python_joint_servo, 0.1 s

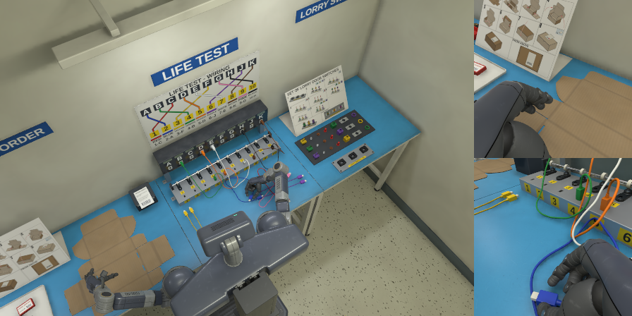R joints 55 36 -27 54 66 -101 -48, 439 -331 24, -34 55 -76, 85 53 0, 12, tips 15 28 124, 15 66 125, 7 43 74, -10 40 66, -22 39 60. L joints 49 24 19 103 35 -94 8, 408 500 180, 49 -42 -77, -65 -76 0, 96, tips 15 12 123, 21 -106 124, 4 -106 125, -13 -107 122, -28 -104 102. Torso joints 600. Base. Camera -353 154 1855, 48 -25 -84, -53 -85 -5
right.servo_j([0.968, 0.637, -0.469, 0.940, 1.158, -1.771, -0.840])
right.gripper.move(0.012)
right.move_thumb(0.015, 0.028, 0.124)
right.move_index(0.015, 0.066, 0.125)
right.move_middle(0.007, 0.043, 0.074)
right.move_ring(-0.010, 0.040, 0.066)
right.move_little(-0.022, 0.039, 0.060)
left.servo_j([0.854, 0.422, 0.331, 1.803, 0.614, -1.637, 0.144])
left.gripper.move(0.096)
left.move_thumb(0.015, 0.012, 0.123)
left.move_index(0.021, -0.106, 0.124)
left.move_middle(0.004, -0.106, 0.125)
left.move_ring(-0.013, -0.107, 0.122)
left.move_little(-0.028, -0.104, 0.102)
torso.move(0.600)
base.move(0.000, 0.000, 0.000)

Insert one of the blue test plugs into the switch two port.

right.servo_j([0.967, 0.632, -0.469, 0.921, 1.152, -1.758, -0.860])
right.gripper.move(0.011)
right.move_thumb(0.015, 0.029, 0.124)
right.move_index(0.015, 0.067, 0.125)
right.move_middle(0.007, 0.043, 0.073)
right.move_ring(-0.010, 0.040, 0.065)
right.move_little(-0.021, 0.039, 0.060)
